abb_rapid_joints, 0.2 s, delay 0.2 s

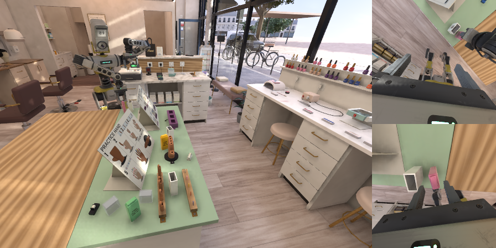R joints 105 12 -123 89 -73 61 -97, 451 -37 145, 1 0 -100, -25 -97 -1, 48. L joints 128 38 -99 104 122 -97 66, 380 136 409, 0 0 -100, 0 -100 0, 110. Torso joints 450. Base. Camera 1884 -551 696, -63 59 -51, 68 73 2
T_ROB_R: MoveAbsJ [104.5,12.0,-123.3,88.9,-73.4,60.8,-96.9], vmax, fine, tool0;
T_ROB_R: g_MoveTo 47.7;
T_ROB_L: MoveAbsJ [127.9,37.8,-99.3,103.9,122.2,-96.9,65.7], vmax, fine, tool0;
T_ROB_L: g_MoveTo 110.0;
Set_torso [450.0];
Set_base [0.0,0.0,0.0];

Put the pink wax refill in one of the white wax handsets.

T_ROB_R: MoveAbsJ [103.4,11.8,-123.8,88.6,-74.3,60.0,-97.1], vmax, fine, tool0;
Set_base [-0.2,0.0,0.0];
